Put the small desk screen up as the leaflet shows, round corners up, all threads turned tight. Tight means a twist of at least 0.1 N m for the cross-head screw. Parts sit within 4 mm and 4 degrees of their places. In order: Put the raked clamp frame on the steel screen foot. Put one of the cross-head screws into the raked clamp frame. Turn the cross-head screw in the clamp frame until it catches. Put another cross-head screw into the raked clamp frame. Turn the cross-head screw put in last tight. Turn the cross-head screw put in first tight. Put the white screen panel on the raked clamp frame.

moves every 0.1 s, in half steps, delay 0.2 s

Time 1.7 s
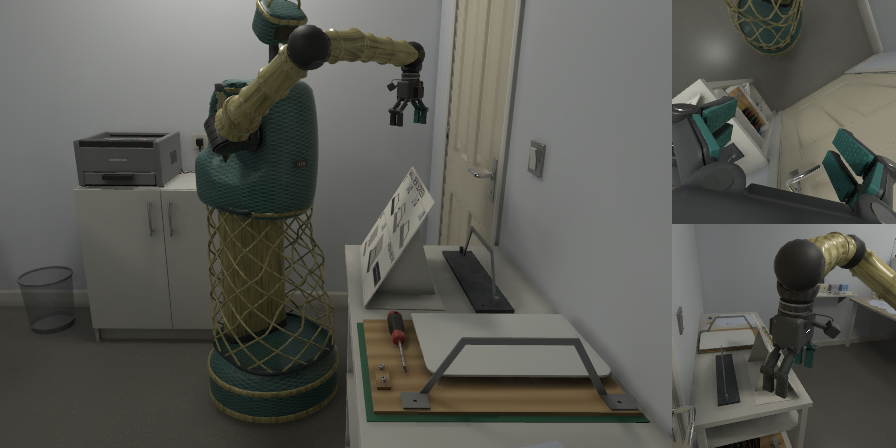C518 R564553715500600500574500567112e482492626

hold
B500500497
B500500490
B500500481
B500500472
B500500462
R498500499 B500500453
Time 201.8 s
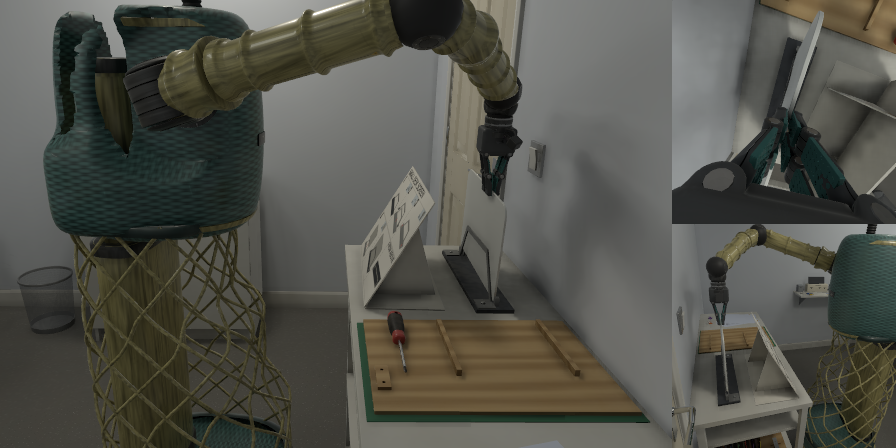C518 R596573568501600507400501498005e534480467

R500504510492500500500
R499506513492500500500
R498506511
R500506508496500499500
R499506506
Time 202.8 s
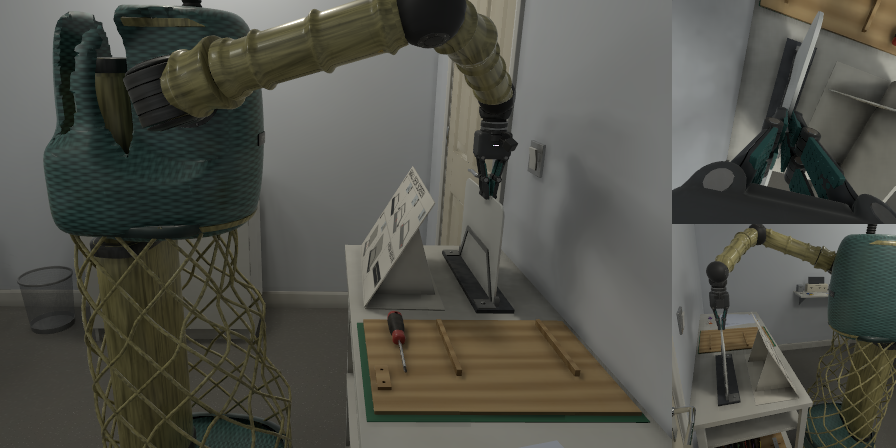C518 R596576572501600500400501498005e536480475

R500502502498500500540
R500500502498500500540
R498502500500500500540
R498500500500500500540
R500498500500500500518
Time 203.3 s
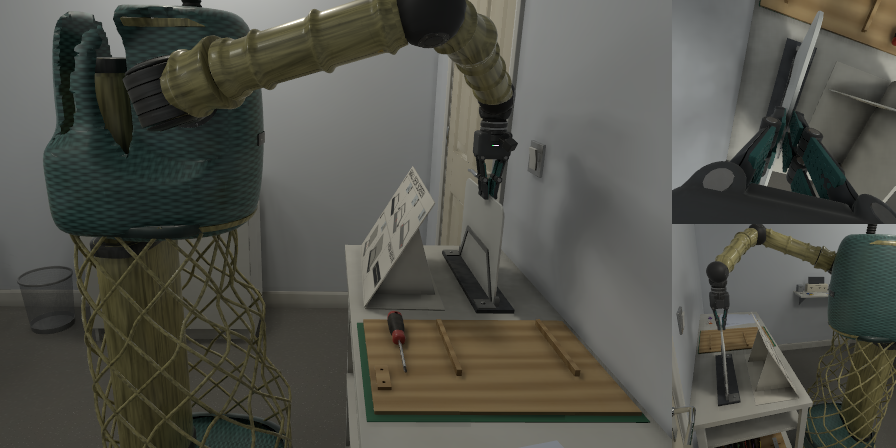C518 R596576573501600499400501498029e537480475

hold
hold
R500496500
R500486500
R498470500
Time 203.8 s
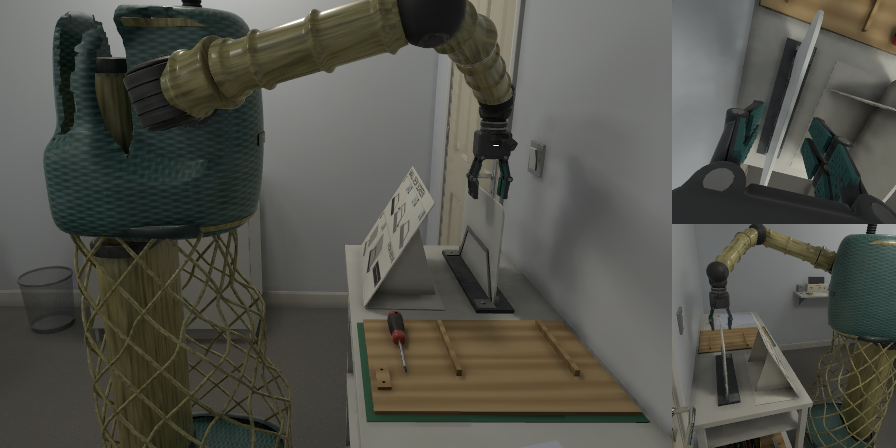C518 R596576573501600500400501498060e536479475

R492458500e492482492
R484448500e489478488
R469446501
R451448501
R449458501
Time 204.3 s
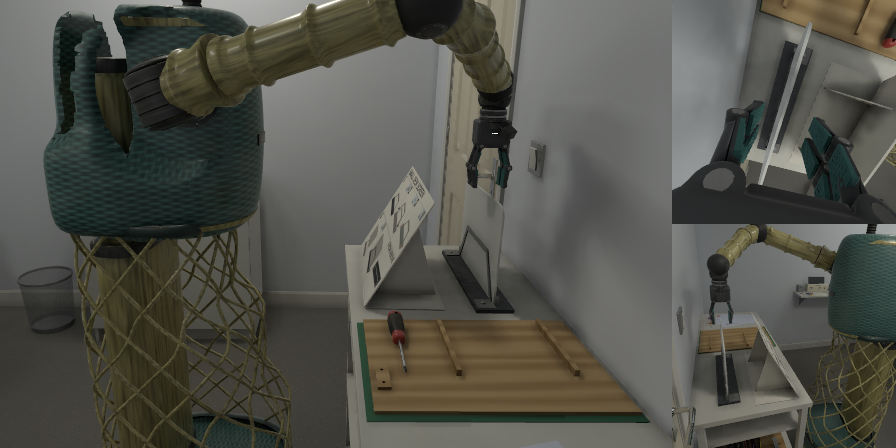C518 R594566572501600500400501498060e534474472

R465474500
R482488500
R492494502
R494496501
hold
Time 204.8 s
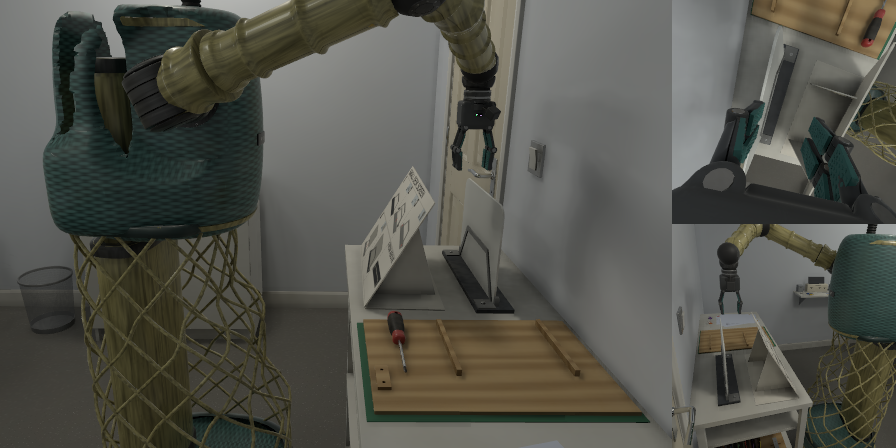C518 R584558572501600500400501498060e530468469

hold
hold
R500500502
hold
hold
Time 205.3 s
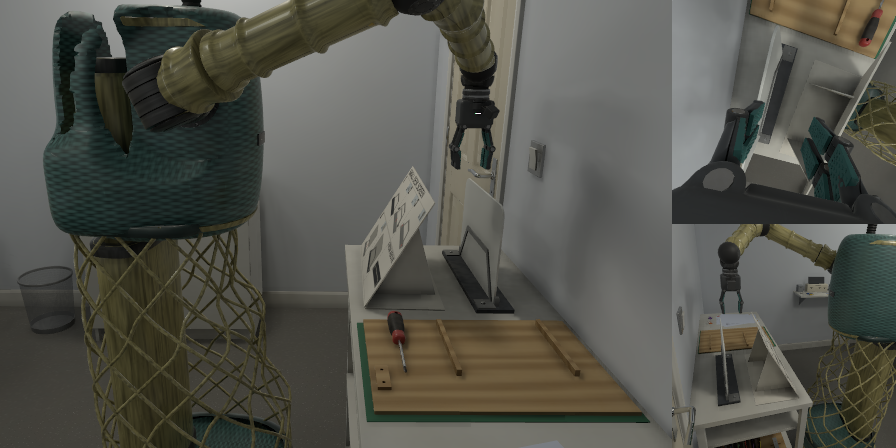C518 R584558572501600500400501498060e530468469

hold
hold
hold
hold
hold
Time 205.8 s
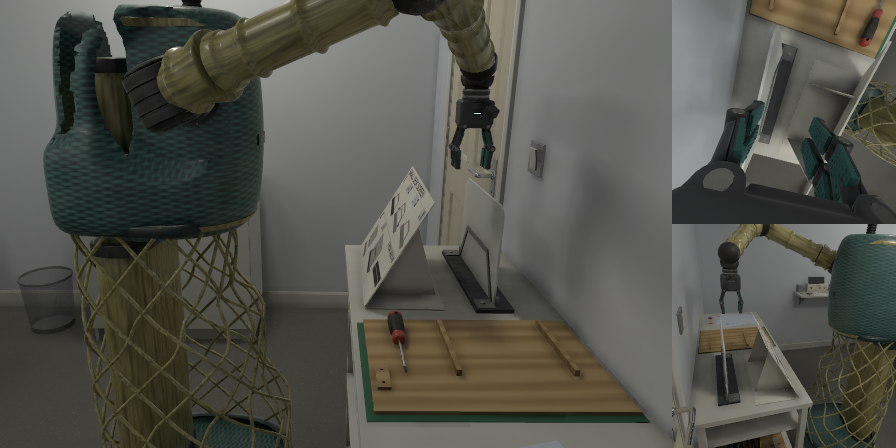C518 R584558573501600500400501498060e530468469

hold
hold
hold
hold
hold
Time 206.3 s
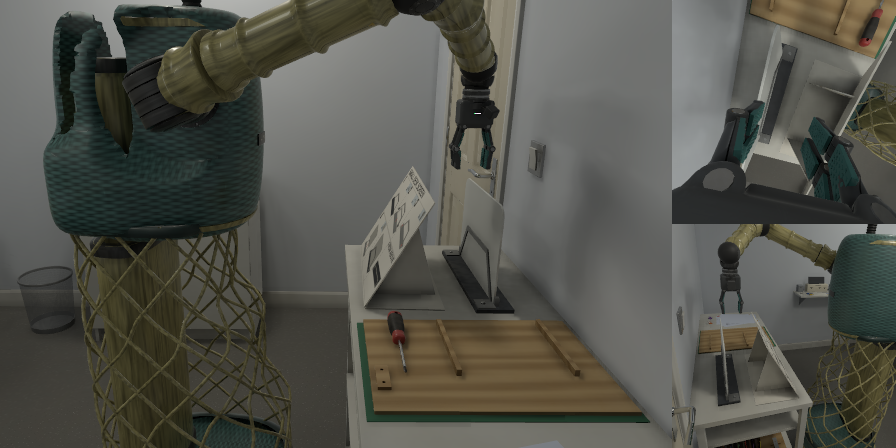C518 R584558573501600500400501498060e530468469

done
